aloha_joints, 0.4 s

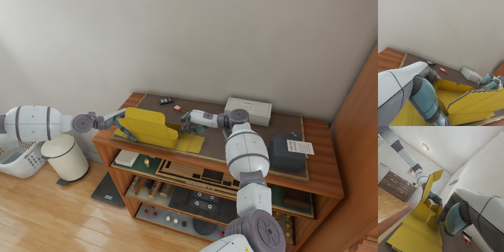R joints 87 35 -50 63 138 -75 -85, 839 -128 54, -1 69 -72, -3 72 69, 0, tips 15 46 153, 27 55 152, 9 55 87. L joints 113 53 -106 99 118 1 34, 814 78 42, 3 -88 -47, -100 -1 -6, 109, tips 17 15 150, 29 -119 157, 6 -110 155. Torso joints 390. Base. Camera 193 -401 715, 69 26 -68, 31 -95 -5
[1.980, 0.916, -1.852, 1.733, 2.055, 0.017, 0.591, 0.92, 0.017, 0.015, 0.150, 0.029, -0.119, 0.157, 0.006, -0.110, 0.155, 1.526, 0.617, -0.878, 1.098, 2.402, -1.306, -1.483, 0.00, 0.015, 0.046, 0.153, 0.027, 0.055, 0.152, 0.009, 0.055, 0.087, 0.390, 0.000, 0.000, 0.000]

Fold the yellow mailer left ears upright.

[2.030, 0.899, -1.924, 1.734, 2.058, 0.064, 0.618, 0.78, 0.021, -0.012, 0.155, 0.029, -0.110, 0.159, 0.006, -0.094, 0.152, 1.516, 0.588, -0.879, 1.127, 2.384, -1.267, -1.461, 0.00, 0.019, 0.051, 0.152, 0.028, 0.065, 0.155, 0.008, 0.054, 0.090, 0.390, 0.000, 0.000, 0.000]
